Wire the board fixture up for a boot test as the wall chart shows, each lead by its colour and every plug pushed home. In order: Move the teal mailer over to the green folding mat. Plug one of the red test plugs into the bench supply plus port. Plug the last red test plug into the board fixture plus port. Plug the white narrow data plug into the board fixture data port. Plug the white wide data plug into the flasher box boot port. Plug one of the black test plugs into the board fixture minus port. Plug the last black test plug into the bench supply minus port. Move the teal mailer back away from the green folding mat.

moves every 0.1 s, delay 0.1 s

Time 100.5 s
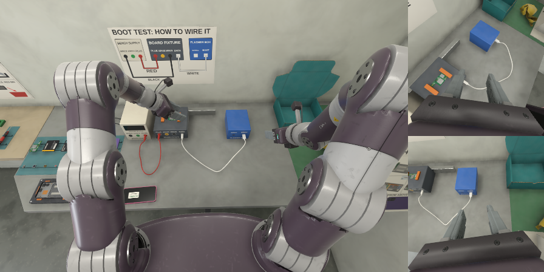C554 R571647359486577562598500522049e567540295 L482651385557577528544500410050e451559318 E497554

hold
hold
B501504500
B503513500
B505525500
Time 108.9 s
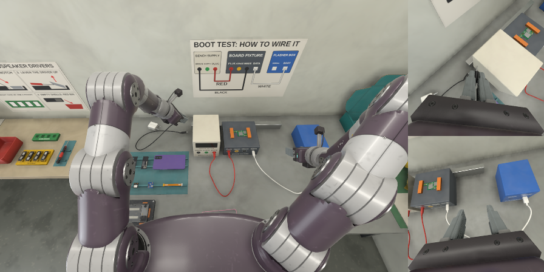C554 R598669353496577564600500505049e590557303 L485667392541582540561508421010e459567323 E497554

L538470481497483499500
L542478477497483498500
L544485474498482497500
L544492472498482496500
L543498470498483495500
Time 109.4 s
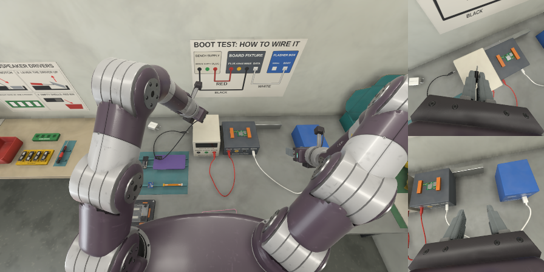C554 R598669353497577564600500505049e590557303 L506652381527583548584504446010e474553310 E497554

R499499499 L541505468498484495500
L539511467499484495500
L537517467500485496500
L536521469500487496500
Re500500499 L535526472501488497500e537520493
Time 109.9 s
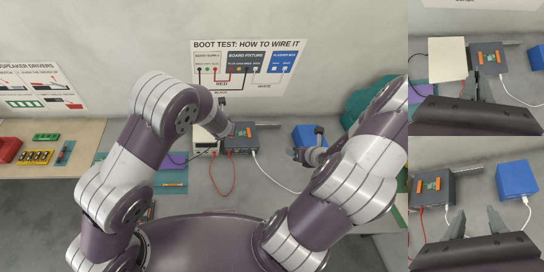C554 R598669353497577564600500505049e590557303 L529656364518582554597495475010e491554300 E497554

L533530476501489498500
L531536480502490499500
L528540485502492501500
L526542493502494502500
L523544500502494502500
